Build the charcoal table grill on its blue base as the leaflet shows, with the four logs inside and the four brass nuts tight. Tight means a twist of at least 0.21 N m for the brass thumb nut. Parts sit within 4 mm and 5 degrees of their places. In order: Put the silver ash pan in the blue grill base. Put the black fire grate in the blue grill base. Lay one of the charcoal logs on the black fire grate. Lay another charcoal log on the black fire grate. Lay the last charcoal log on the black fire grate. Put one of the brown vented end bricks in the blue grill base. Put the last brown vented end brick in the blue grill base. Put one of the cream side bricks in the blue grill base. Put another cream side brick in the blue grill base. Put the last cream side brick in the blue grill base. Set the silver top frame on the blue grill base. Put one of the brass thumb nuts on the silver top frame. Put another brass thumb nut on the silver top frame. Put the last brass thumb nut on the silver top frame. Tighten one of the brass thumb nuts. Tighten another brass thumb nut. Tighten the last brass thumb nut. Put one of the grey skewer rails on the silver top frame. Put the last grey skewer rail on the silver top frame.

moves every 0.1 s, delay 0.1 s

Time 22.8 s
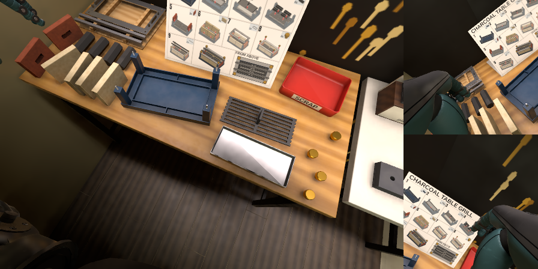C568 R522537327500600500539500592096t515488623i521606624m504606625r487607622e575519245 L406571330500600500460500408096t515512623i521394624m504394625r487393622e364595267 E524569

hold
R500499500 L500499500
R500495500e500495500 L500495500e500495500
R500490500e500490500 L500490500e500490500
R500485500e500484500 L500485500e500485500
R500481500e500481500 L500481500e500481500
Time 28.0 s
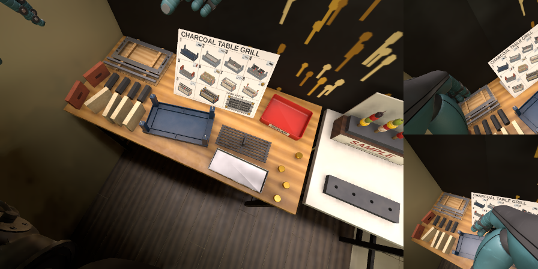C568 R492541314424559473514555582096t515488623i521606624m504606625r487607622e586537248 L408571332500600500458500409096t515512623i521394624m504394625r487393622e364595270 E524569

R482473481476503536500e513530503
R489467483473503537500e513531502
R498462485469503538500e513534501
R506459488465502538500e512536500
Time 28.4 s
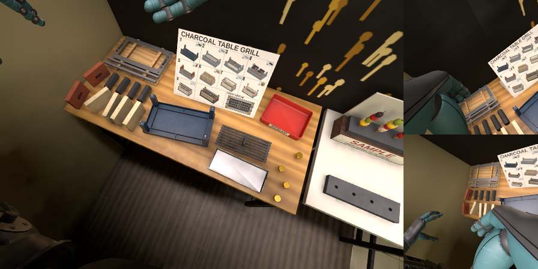C568 R485526306406501466481580557096t515488623i521606624m504606625r487607622e591550249 L408571332500600500458500409096t515512623i521394624m504394625r487393622e364595270 E524569

R513460491460500538500e511539499
R519465494456497537500
R523474497453493535500
R526484499451488532500
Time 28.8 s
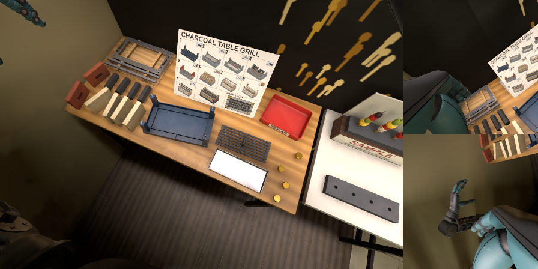C568 R491508304423438485436577508096t515488623i521606624m504606625r487607622e595568248 L408572332500600500458500409096t515512623i521394624m504394625r487393622e365595270 E524569

R528490501451484530500
R532495504451481529500e496552493
R535501507451478529500e493555490
R538507508451474529500e492553487
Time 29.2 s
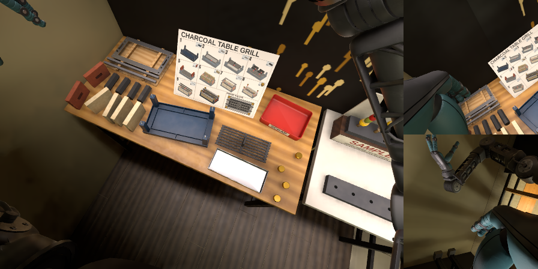C568 R505504306456414527417527450096t515488623i521606624m504606625r487607622e594589244 L408572332500600500458500409096t515512623i521394624m504394625r487393622e364595270 E524569

R541512509452471529500e491550483
R543518510454469530500
R542523510457467531500
R541529508459465532500
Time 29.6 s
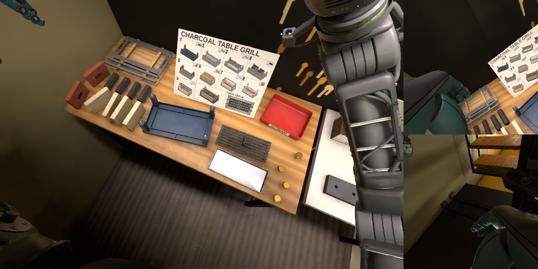C568 R523509312469433567451451428096t515488623i521606624m504606625r487607622e591608236 L408571332500600500458500409096t515512623i521394624m504394625r487393622e364595270 E524569

R540533506461463532500e485545470
R539537503464463533500
R538539502467465534500
R542543503470472531500
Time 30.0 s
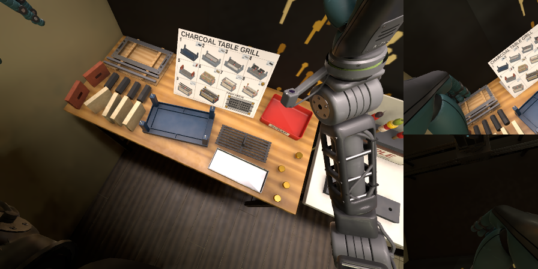C568 R538522314457455578510412454096t515488623i521606624m504606625r487607622e587622226 L408571332500600500458500409096t515512623i521394624m504394625r487393622e364595270 E524569

R549549506472485524500
R559558509472500514500
R567568509471511503500
R572575503470516495500
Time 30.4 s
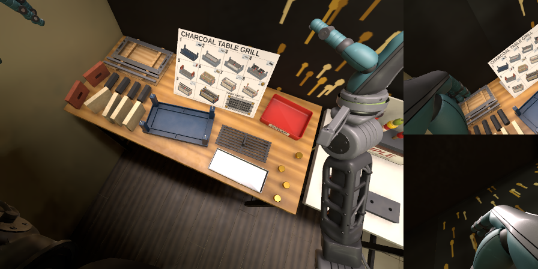C568 R562548317454476585550413503096t515488623i521606624m504606625r487607622e580637203 L408571332500600500458500409096t515512623i521394624m504394625r487393622e364595270 E524569

R572579493470517491500e492513451
R568581482470515491500e488511452
R561580471470512490500e488508453
R556576462470510490500e489504455
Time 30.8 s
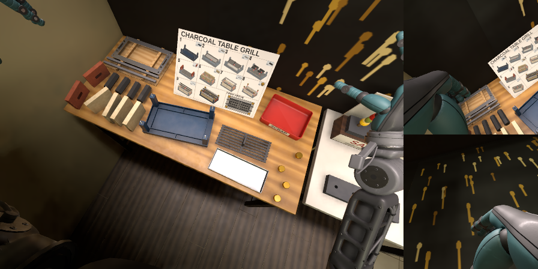C568 R592583313474521594543415531096t515488623i521606624m504606625r487607622e577641182 L408571332500600500458500409096t515512623i521394624m504394625r487393622e364595270 E524569

R550571454471507490500e489500457
R543566448471505491500e491497458
R537559443472504492500e492495459
R532552440473502492500e493493461
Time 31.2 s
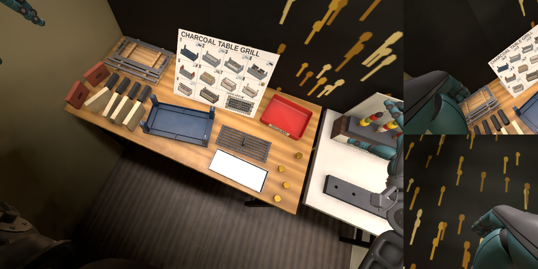C568 R612614291487561579537429560096t515488623i521606624m504606625r487607622e573640164 L408571332500600500458500409096t515512623i521394624m504394625r487393622e364595270 E524569

R528546438475500493500e494490463
R523539437476499494500e495488465
R518532438477499494500e496488468
R515526441478498495500e497487471
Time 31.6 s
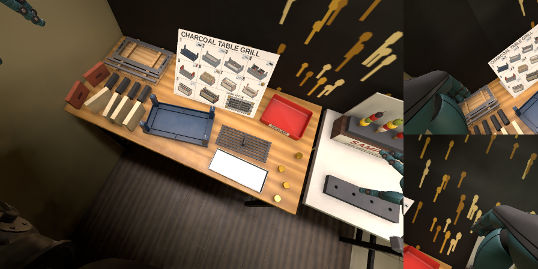C568 R623634264494585552531452582096t515488623i521606624m504606625r487607622e570635149 L408571332500600500458500409096t515512623i521394624m504394625r487393622e364595270 E524569

R512521444480497496500e498486474
R510515447482496496500e498486476
R507511451484497497500e498487478
R505508456485497498500e499488481
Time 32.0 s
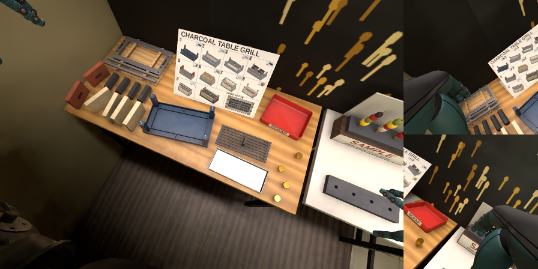C568 R627642242498595530526472592096t515488623i521606624m504606625r487607622e569631141 L408571332500600500458500409096t515512623i521394624m504394625r487393622e364595270 E524569

R504506461486497499500e499488484
R503503465488497499500e499489486
R502501470490497499500e499490488
R501501476492498499500e500493490
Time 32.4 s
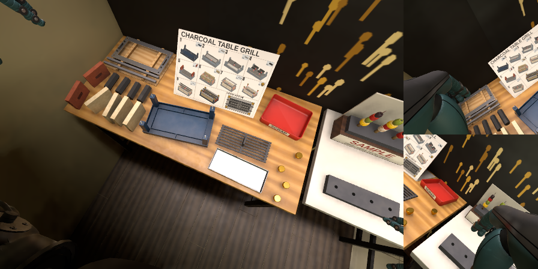C568 R629645222499600509521492598096t515488623i521606624m504606625r487607622e568626133 L408571332500600500458500409096t515512623i521394624m504394625r487393622e364595270 E524569

R501500482494498499500e500494492
R500500487496499500500
R500500492497499500500
hold
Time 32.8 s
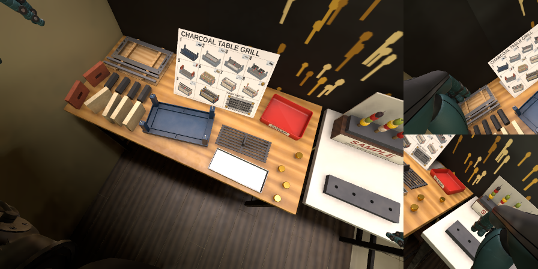C568 R629644215500600501518499598096t515488623i521606624m504606625r487607622e567623130 L408571332500600500458500409096t515512623i521394624m504394625r487393622e364595270 E524569

hold
hold
L501507500500501500500e499502495
L503517501500503500500e497507487
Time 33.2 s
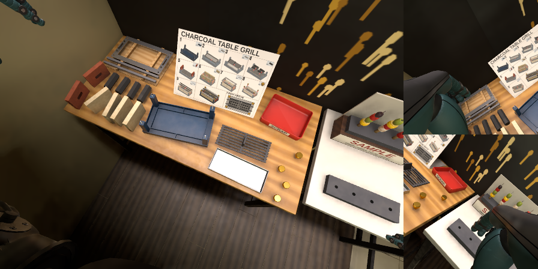C568 R629645214500600500518500598096t515488623i521606624m504606625r487607622e567623130 L408571332500600500458500409096t515512623i521394624m504394625r487393622e364595270 E524569

L507531501500505500500e496513479
L509542501500507500500e500522476
L510550500500508500500e506530476
L511553500500509500500
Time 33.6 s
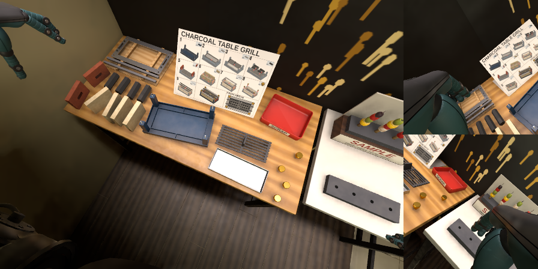C568 R629644214500600500518500598096t515488623i521606624m504606625r487607622e568623130 L412588332500600500450500414096t515512623i521394624m504394625r487393622e364603260 E524569

L511555501500510500500
L511555501500509500500
L511554501500509500500
L511554500500509500500
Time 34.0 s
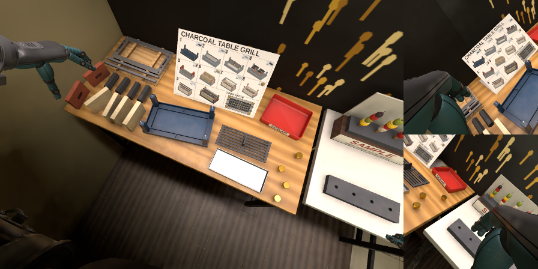C568 R629645214500600500518500598096t515488623i521606624m504606625r487607622e568623130 L417611332500600500438499421096t515512623i521394624m504394625r487393622e369615250 E524569

L510555501500509500500
L510554501500509500500
L510551501501509500500
L509547500501508500500
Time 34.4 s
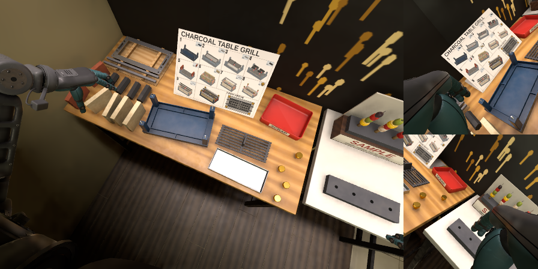C568 R629645214500600500518500598096t515488623i521606624m504606625r487607622e567623130 L421634332500600500428500430096t515512623i521394624m504394625r487393622e372621242 E524569

L507536500500506500500
L505523500500504500500
L502510500
hold
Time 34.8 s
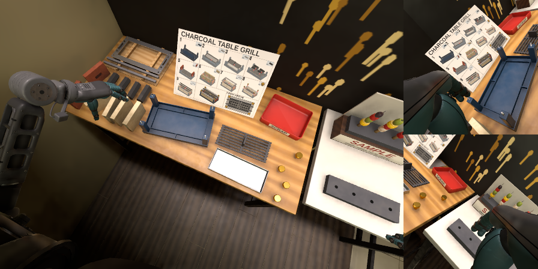C568 R629645214500600500518500598096t515488623i521606624m504606625r487607622e568623130 L423645332500600500424500435096t515512623i521394624m504394625r487393622e374623239 E524569

hold
hold
L500500500 B500501501
B500508505
R500500500 B500522514
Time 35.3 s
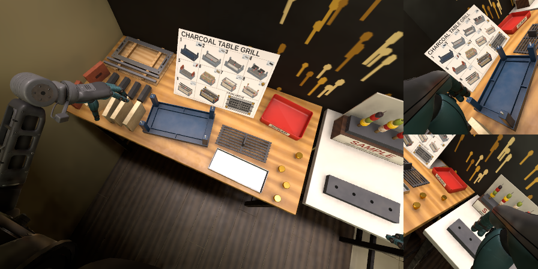C568 R628644215500600500517500599096t515488623i521606624m504606625r487607622e567623131 L422645332500600500424500435096t515512623i521394624m504394625r487393622e373623239 E524569

B501538523
B502550531
B503557535
B504559537
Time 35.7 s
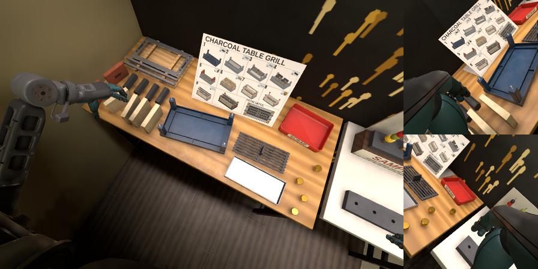C569 R623646227500600500513500599096t515488623i521606624m504606625r487607622e566625140 L411646334500600500427500431096t515512623i521394624m504394625r487393622e367625239 E524569

B505556535
B506547530
B505534522
B503518512
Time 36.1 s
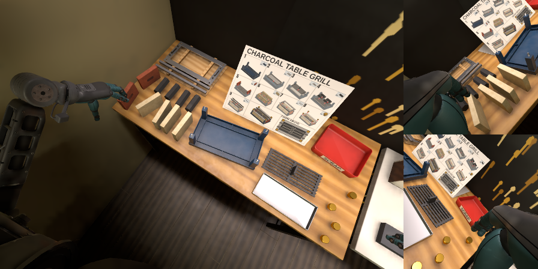C568 R625644221500600500516500599096t515488623i521606624m504606625r487607622e566622135 L417644334500600500425500433096t515512623i521394624m504394625r487393622e370623240 E524569

hold
hold
hold
L500500501500500500500
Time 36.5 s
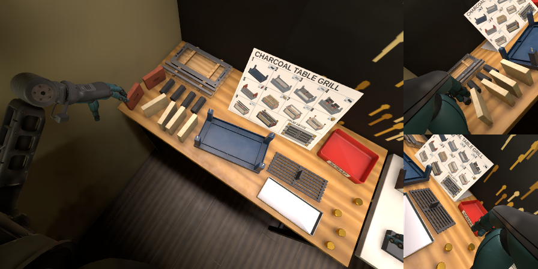C569 R630646217500600500516500599096t515488623i521606624m504606625r487607622e569625132 L423646332500600500425500434096t515512623i521394624m504394625r487393622e375625239 E524569

L500500501
hold
hold
E492499
E468498
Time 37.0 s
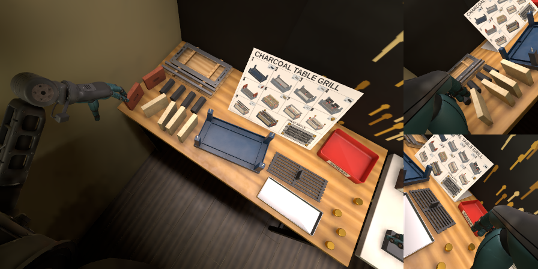C569 R630646217500600500516500599096t515488623i521606624m504606625r487607622e569625133 L422646333500600500425500434096t515512623i521394624m504394625r487393622e374625239 E524569

E435495
E406493
E391492
E396492
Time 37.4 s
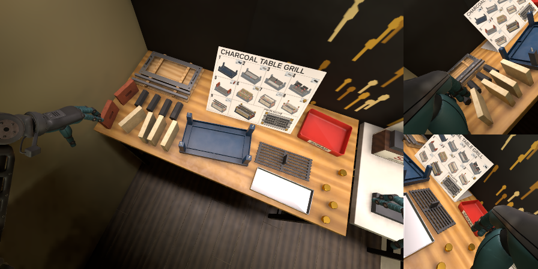C568 R630646241500600500496500600096t515488623i521606624m504606625r487607622e588625146 L403646311500600500440500420096t515512623i521394624m504394625r487393622e376625210 E505567

E420494
hold
hold
hold
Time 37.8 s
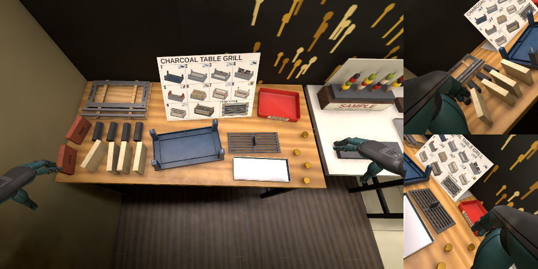C566 R618644290500600500459500591096t515488623i521606624m504606625r487607622e614623185 L381644272500600500474500404096t515512623i521394624m504394625r487393622e393623167 E489566

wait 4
Rt500499500i500501500
Rt500494498i500507497m500504498r500502499
Rt500486493i500514492m500512493r500508496
Rt500481488i500520487m500517489r500514491
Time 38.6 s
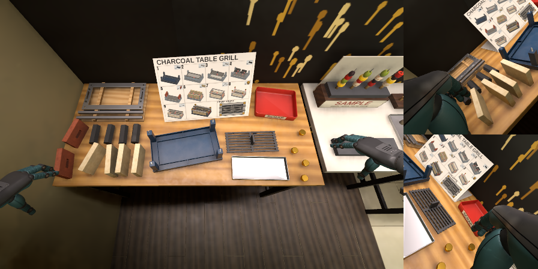C566 R616644292500600500457500590096t515484622i521609623m504609624r487608621e615623188 L381644269500600500476500403096t515512623i521394624m504394625r487393622e395623164 E489566

Rt500482486i500519485m500516488r500515489
Rt499490491m500512490r500515488
Rt500496495m500507494r500511491
Rt500499498r500506495
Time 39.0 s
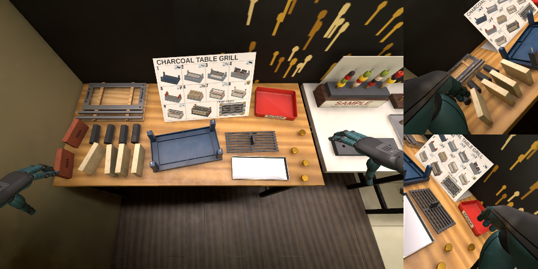C566 R616644292500600500457500590096t515464608i521629608m504628610r487627608e615623188 L381644269500600500476500403096t515512623i521394624m504394625r487393622e395623164 E489566

hold
R498502500t500507506i500488509m500489509r500488510
R493507501500502500500t500512510i500487511m500488510r500488510
R484514502500504500500i500487510m500488510r500487509
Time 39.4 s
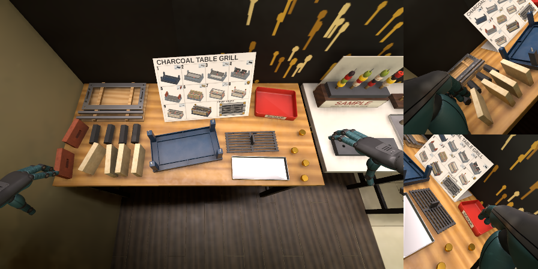C566 R616645293500600500457500590096t515468610i521624612m504624614r487624610e615623188 L381644269500600500476500403096t515512623i521394624m504394625r487393622e395623164 E489566

R474523503500507500500t500508505i500494504m500494504r500494504
R466531505501508500500t500505503i500495503m500495503r500495503
R462535505501509500500t500504502
R460536506501510500500t500501501i500497501
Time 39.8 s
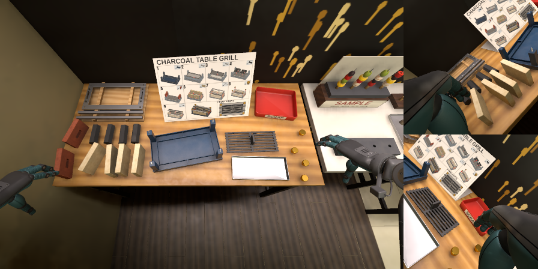C566 R604655294500600500467500594096t515479618i521614620m504615621r487615617e607628185 L380644269500600500476500403096t515512623i521394624m504394625r487393622e395623164 E489566

R459536506501510501500t500507502i500491503m500494501
R459537505501510501500t500497499i500501500m500499500
R460537505500510500500t500504501i500499501m500499500e475510498
R460537506500510500500t500498499i500504498m500503499e491504500
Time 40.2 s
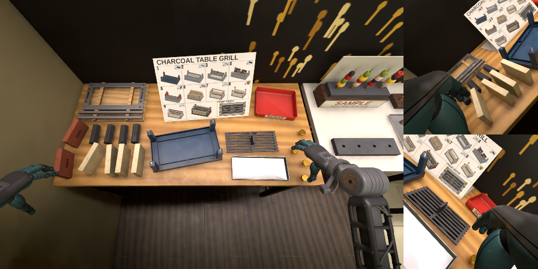C566 R589669296499600501479499598096t515482620i521609622m504610622r487614617e596633184 L381644269500600500476500403096t515512623i521394624m504394625r487393622e395623164 E489566

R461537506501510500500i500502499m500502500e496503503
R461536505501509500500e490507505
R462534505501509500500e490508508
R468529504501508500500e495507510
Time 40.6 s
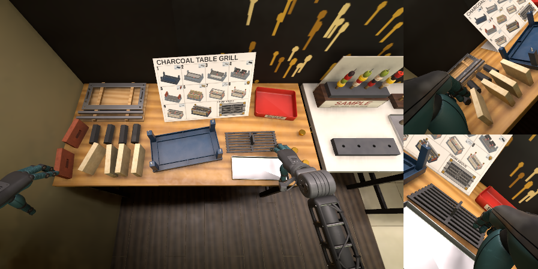C566 R570686299500600501495499600096t515481619i521613620m504613622r487614617e591636186 L380644269500600500476500403096t515512623i521394624m504394625r487393622e395623164 E489566

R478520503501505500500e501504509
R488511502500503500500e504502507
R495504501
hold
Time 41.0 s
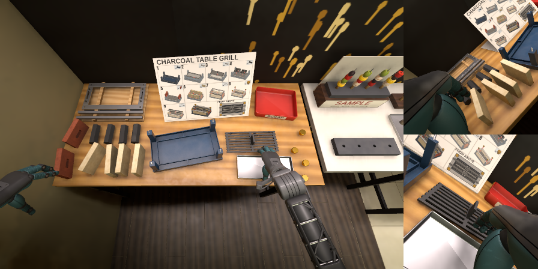C566 R562693300500600502502498600096t515481619i521613620m504613622r487614617e591637189 L381644269500600500476500403096t515512623i521394624m504394625r487393622e395623164 E489566

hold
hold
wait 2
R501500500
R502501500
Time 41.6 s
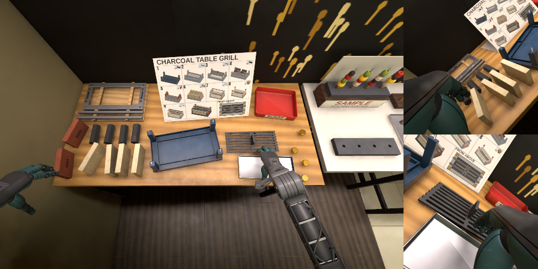C566 R562694300500600502503498600096t515481619i521613620m504613622r487614617e591637189 L380644269500600500476500403096t515512623i521394624m504394625r487393622e395623164 E489566

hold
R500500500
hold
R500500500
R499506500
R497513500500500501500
